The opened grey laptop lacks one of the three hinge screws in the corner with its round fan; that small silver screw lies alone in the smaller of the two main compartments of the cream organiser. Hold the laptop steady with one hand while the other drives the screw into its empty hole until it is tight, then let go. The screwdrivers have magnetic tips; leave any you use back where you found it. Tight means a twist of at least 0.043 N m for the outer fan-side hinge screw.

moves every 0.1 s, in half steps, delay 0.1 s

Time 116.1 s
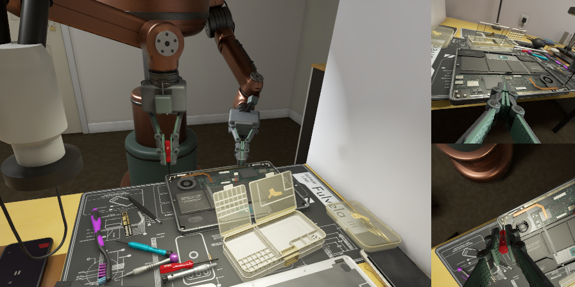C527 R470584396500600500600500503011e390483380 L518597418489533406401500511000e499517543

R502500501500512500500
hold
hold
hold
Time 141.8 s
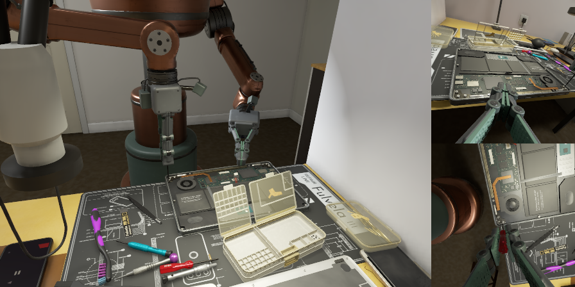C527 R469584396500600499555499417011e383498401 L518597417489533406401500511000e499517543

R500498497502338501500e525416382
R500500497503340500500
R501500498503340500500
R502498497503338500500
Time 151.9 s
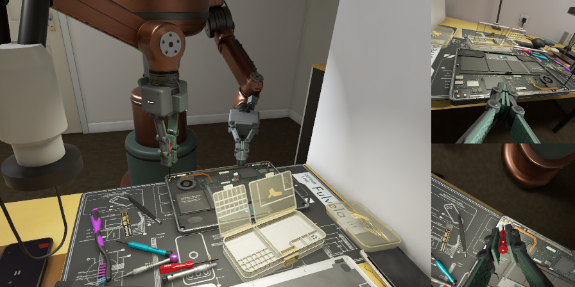C527 R470585396500600500548500588011e399472369 L518597417489533406401500511000e499517543

hold
hold
hold
hold
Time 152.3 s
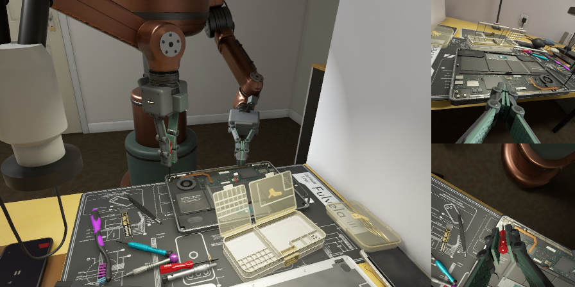C527 R470585396500600500548500588011e399472369 L518597417489533406401500511000e499517543

R499504502500502500500
R497504500500506500500
R497504500500512500500
R497504500500518500500
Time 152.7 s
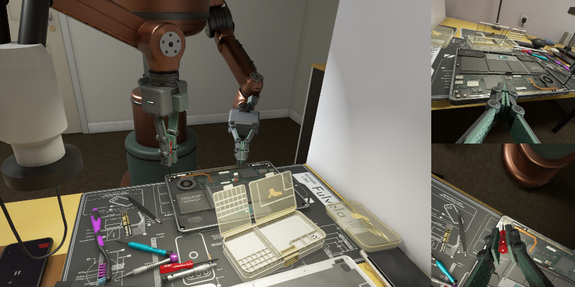C527 R470585396501600500549500587011e398473369 L518597417489533406401500511000e499517543

R497504500500524500500
R499504502500526500500
R500504500502528501500
R500504500502528501500
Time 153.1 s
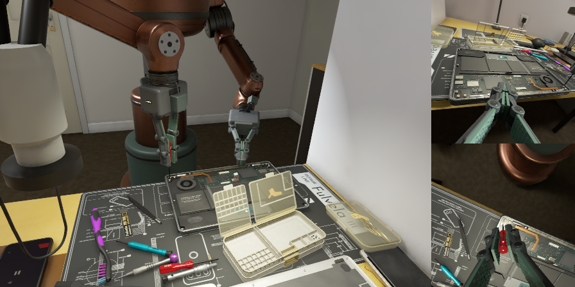C527 R470585396501600500558499581011e397474370 L518597417489533406401500511000e499517543

R500504500502526501500
R499504502500524500500
hold
hold
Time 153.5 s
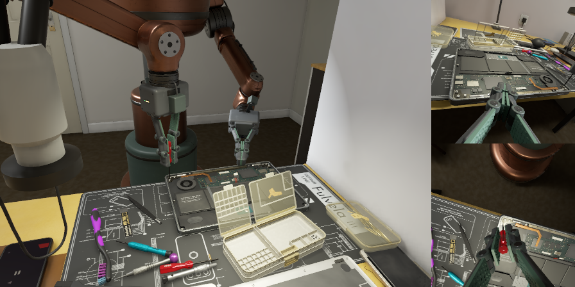C527 R470585396500600501567499574011e396474371 L518597417489533406401500511000e499517543

hold
hold
R500504500
hold
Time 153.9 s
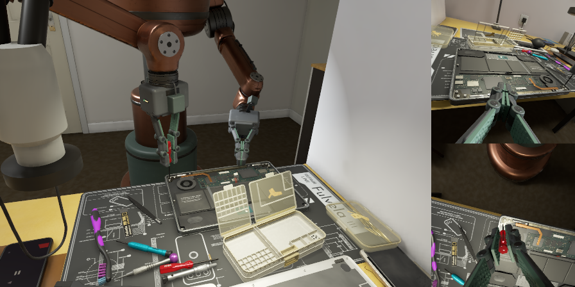C527 R470585396501600500570499571011e396475371 L518597417489533406401500511000e499517543

L502510504
hold
hold
hold
